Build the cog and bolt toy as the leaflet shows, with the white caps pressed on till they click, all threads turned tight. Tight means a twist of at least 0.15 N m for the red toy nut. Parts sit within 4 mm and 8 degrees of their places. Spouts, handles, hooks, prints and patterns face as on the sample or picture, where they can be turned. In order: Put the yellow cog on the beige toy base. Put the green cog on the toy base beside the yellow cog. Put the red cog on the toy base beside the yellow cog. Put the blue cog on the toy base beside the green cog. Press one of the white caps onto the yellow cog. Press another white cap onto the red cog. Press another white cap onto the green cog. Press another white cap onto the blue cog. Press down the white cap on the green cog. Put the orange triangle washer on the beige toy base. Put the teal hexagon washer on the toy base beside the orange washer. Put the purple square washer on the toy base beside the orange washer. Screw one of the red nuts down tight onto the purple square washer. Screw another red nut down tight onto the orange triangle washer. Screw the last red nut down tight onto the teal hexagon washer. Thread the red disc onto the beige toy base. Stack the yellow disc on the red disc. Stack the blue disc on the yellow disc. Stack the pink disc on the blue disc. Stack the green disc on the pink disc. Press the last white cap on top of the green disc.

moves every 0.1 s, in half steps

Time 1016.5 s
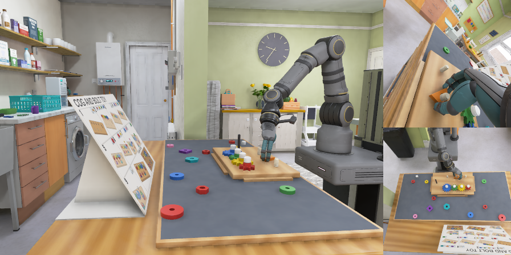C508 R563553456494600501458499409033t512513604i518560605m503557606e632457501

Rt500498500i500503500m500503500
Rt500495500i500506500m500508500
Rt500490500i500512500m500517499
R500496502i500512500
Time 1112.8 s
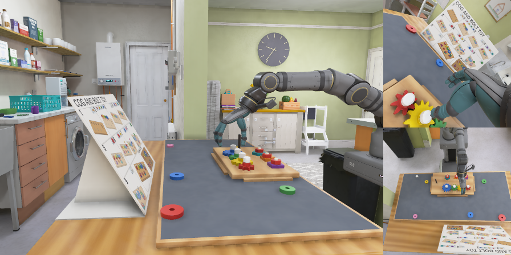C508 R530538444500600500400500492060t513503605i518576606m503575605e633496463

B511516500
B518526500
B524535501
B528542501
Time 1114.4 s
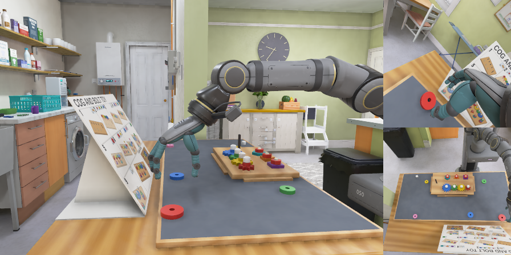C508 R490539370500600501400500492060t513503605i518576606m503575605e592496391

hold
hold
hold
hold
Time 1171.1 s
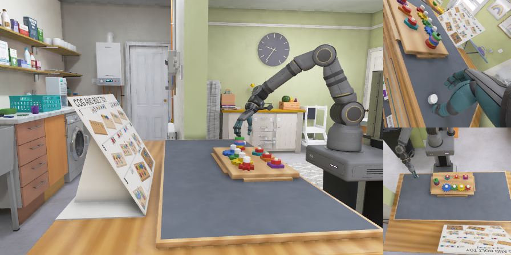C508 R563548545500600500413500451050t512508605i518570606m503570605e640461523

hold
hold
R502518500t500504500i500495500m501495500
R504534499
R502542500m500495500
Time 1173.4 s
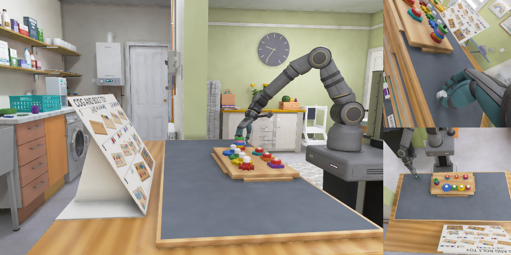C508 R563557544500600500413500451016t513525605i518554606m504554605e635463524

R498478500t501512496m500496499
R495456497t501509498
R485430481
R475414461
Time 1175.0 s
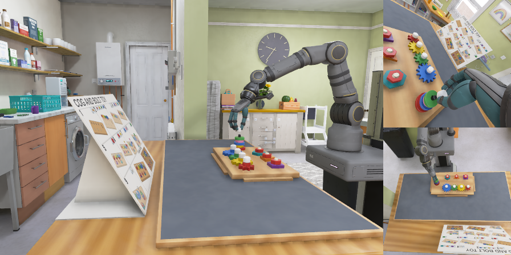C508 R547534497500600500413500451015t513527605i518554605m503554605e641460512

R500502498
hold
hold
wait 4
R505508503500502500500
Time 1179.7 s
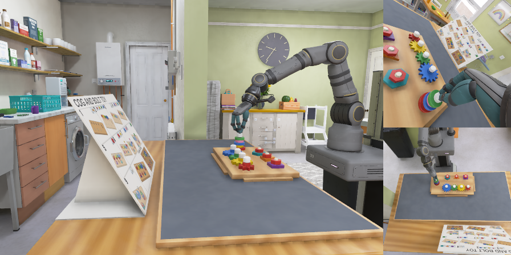C508 R548537497499600500412499452000t512533605i518543606m503541604e641460512

hold
R500524502
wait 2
R500514502
R500506502
R500498502
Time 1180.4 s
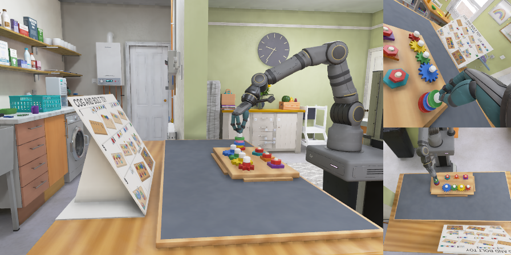C508 R547537497499600500412500452000t512533604i518542606m503540604e641460512

R500490502t501507498
R500490502
Rt501506498i499495498
Rt501507498i499495498m500498499
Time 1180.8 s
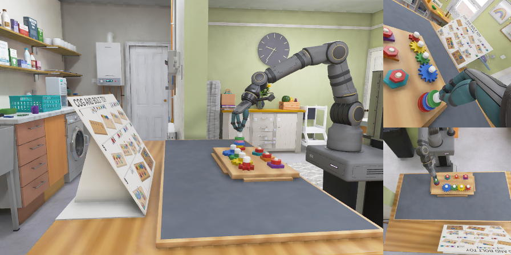C508 R548536497500600500412500452000t512535604i518541605m503540604e642460512

Rt502508497i499494498
Rt502509497i499493497
Ri499493497
Rt501504498i499499499m500503500
R500502502t501494500i501511502m500511501
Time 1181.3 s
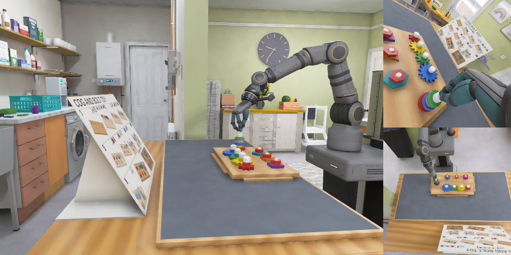C508 R548536497500600500412500452000t511534604i517540605m503542604e642460512

Rt501487501i501517502m500512501
Ri501517501m500514501
Ri500512499
Ri499506499
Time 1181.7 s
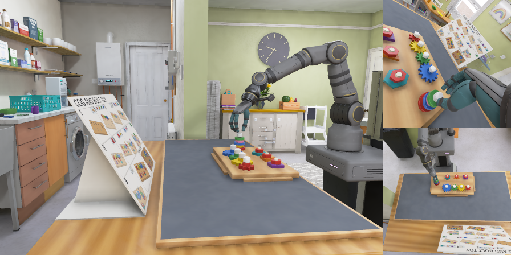C508 R548536497500600500412500452022t512522605i518557606m503557605e642460512

R498508500
R498516500
R498520500
R500520502
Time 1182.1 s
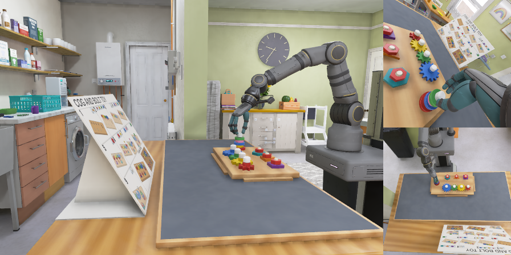C508 R548538497500600500412500452024t512521605i517558606m503558606e641460512

R500514502
hold
hold
hold
Rt500505500i500496500m500497500
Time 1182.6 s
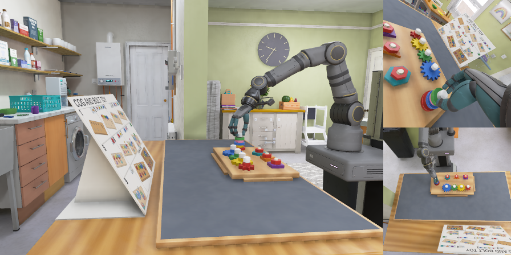C508 R548540497500600500412500452024t512521605i517558606m503558606e640460512

R500502500t500507500i500494500m500494500
Ri500494500
Rt500501500i500493500m500494500
R498500500t501504499i500497499m501499499
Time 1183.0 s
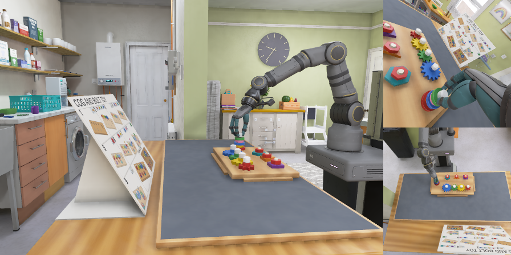C508 R548540497500600500412500452016t512524605i518552606m503552606e640460512

Rt501505499
hold
Rm500499500
R498496500
R498494500
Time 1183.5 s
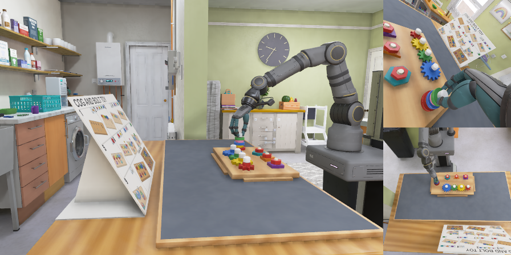C508 R548540497500600500412500452016t513525605i518553606m504553606e640460512

R498492502
hold
R500494502
hold
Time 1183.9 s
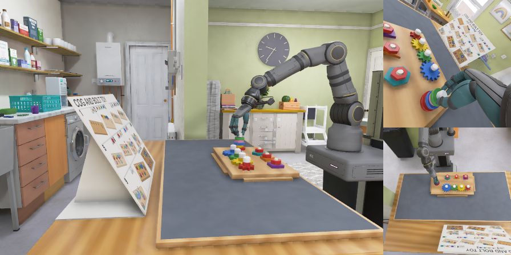C508 R548539497500600500412500452016t513524605i518553606m503553606e641460512

R500496500
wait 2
R498496502t500504499i500498500
Rt500501500i500499500m500499500
R498496502t500499500i500501500m500501500
Rt500499500i500502500m500502500
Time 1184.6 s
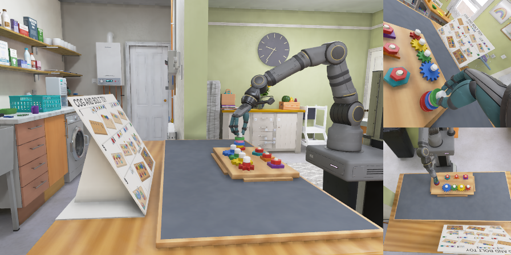C508 R548539497500600500412500452017t513523606i518554606m503553606e641460512

Rt500498500i500502500m500503500
R500496500t500498500i500503500m500503500
R500480500t500494500i500505500m500505500
R501458504500502500500t500491499i500510499m500509499
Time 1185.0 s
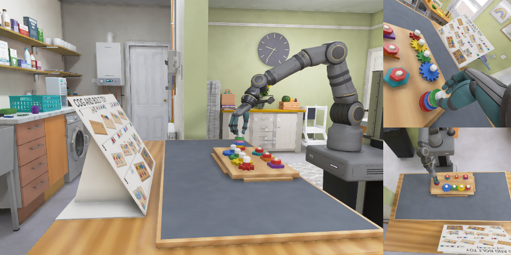C508 R548537497500600500412500452024t513521606i518557606m503557606e641460512

R500432518500510500500t500487499i500514500m500514500
R498414537500518500500i500511500m500511500
R498412566500526500500i500506500m500507500
R502420590500528500500
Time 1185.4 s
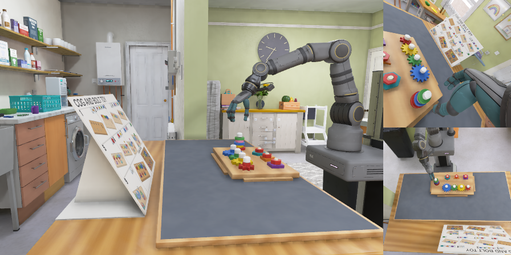C508 R547524503500600500408500460049t513509605i518570606m503570606e646458514

R509436607500530500500
R518450615500532500500
R526466615500532498500
R530478606500532498500
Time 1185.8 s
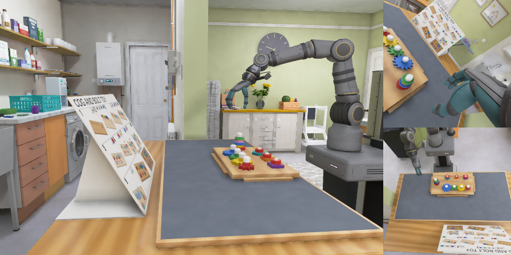C508 R550514523500600500402500479050t513508605i518571606m503571606e652457518

R523492575500526500500
R514500544500520500500
R504502520
R502502510500506500500
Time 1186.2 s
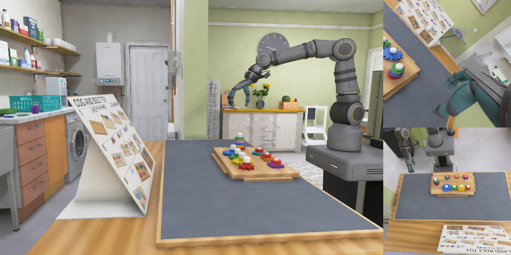C508 R554513533500600500400500492050t513508605i518571606m503571606e655456519

hold
hold
hold
hold
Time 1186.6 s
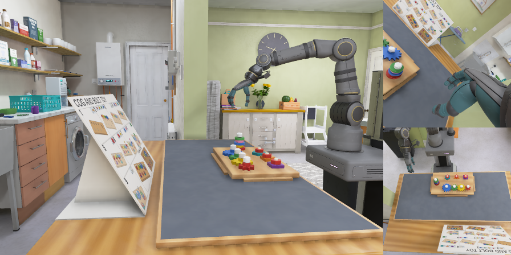C508 R554513534500600500400500493050t513508605i518571606m503571606e655456519

hold
hold
hold
hold
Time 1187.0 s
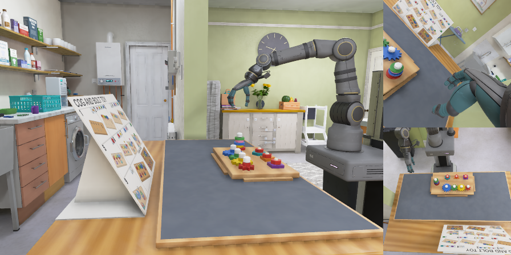C508 R554513534500600500400500493050t513508605i518571606m503571606e655456519

hold
hold
hold
hold
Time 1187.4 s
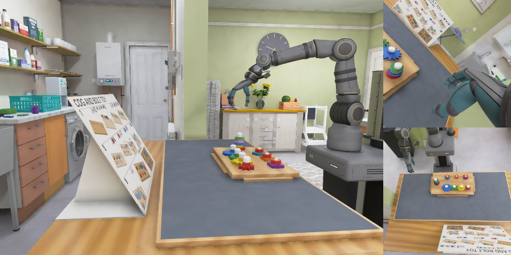C508 R554513534500600500400500493050t513508605i518571606m503571606e655456519

done
